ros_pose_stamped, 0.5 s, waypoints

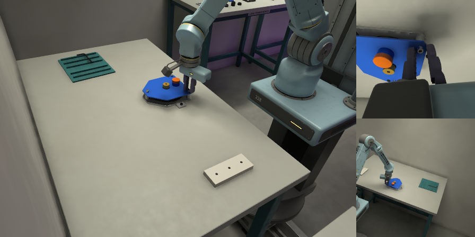R 454 -149 49, 0 0 -100, -31 95 0, 17. Base. Camera 924 502 543, -44 -65 -62, -85 52 6
pose: {position: {x: 0.4542, y: -0.1485, z: 0.0491}, orientation: {x: -0.157, y: 0.988, z: 0.001, w: 0.001}}
gripper: {position: 0.0173}
base: {forward: 0.0000, left: 0.0000, turn_left: 0.000}

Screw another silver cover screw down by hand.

pose: {position: {x: 0.4602, y: -0.1416, z: 0.0490}, orientation: {x: -0.681, y: 0.732, z: 0.007, w: -0.001}}
base: {forward: 0.0000, left: 0.0001, turn_left: 0.000}
